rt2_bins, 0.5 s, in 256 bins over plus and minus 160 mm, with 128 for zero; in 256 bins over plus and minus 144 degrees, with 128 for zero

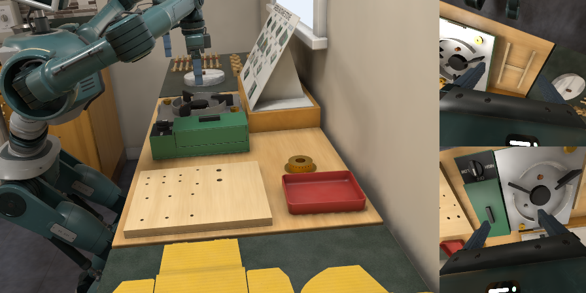R 450 -99 197, 0 0 -100, 1 100 0, 101. L 369 193 221, 0 0 -100, 0 100 0, 110. Base. Camera 407 -1280 506, 7 91 -41, 99 -11 -8

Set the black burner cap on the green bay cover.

0 129 195 105 128 128 125 93 128 128 128 128 128 128 0 128 128 128
